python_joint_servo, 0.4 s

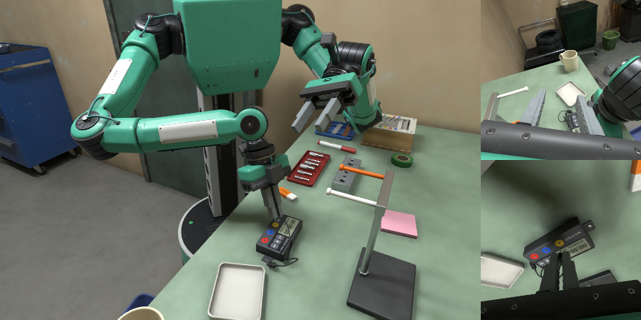R joints 62 29 -71 101 -131 82 -131, 639 -77 66, 37 12 -92, -29 96 1, 6. L joints 47 17 -35 107 54 -66 155, 656 -20 277, 50 -76 -42, -86 -38 -34, 45. Torso joints 642. Camera 1112 -306 512, -82 26 -51, 32 95 -3
right.servo_j([1.073, 0.508, -1.241, 1.755, -2.286, 1.438, -2.292])
right.gripper.move(0.006)
left.servo_j([0.827, 0.304, -0.604, 1.870, 0.937, -1.155, 2.713])
left.gripper.move(0.045)
torso.move(0.642)

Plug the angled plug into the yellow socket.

right.gripper.move(0.000)
